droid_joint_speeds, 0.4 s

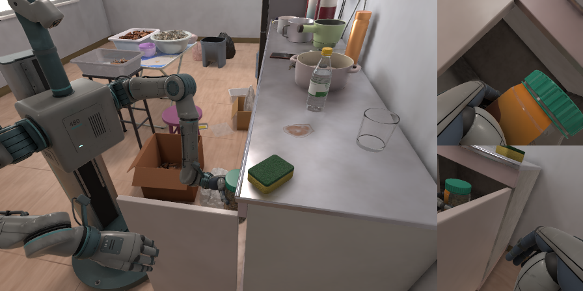R joints 115 66 64 100 -48 -52 15, 569 -189 733, -11 32 -94, 88 47 5, 53, tips 15 12 122, 21 78 123, 4 81 123, -12 83 120, -28 85 105. L joints 109 11 15 102 -28 101 40, 652 167 647, 88 -47 0, -47 -88 0, 81, tips 14 6 122, 20 -94 122, 3 -87 124, -13 -89 120, -28 -102 98. Torso joints 525. Camera 940 -356 1317, -46 65 -60, 83 56 -3

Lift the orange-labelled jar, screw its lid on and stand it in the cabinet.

[0.01, -0.01, 0.00, 0.02, -0.01, 0.01, 0.01, 0.71, 0.000, 0.018, 0.000, 0.000, -0.035, -0.001, -0.001, -0.037, 0.000, -0.001, -0.040, 0.000, 0.001, -0.037, 0.005, -0.40, -0.08, 0.33, -0.98, 0.70, -0.29, -0.35, 0.29, 0.003, 0.000, 0.000, 0.000, 0.000, 0.000, 0.000, 0.000, 0.000, 0.002, 0.004, -0.001, 0.000, 0.000, 0.000, 0.000]
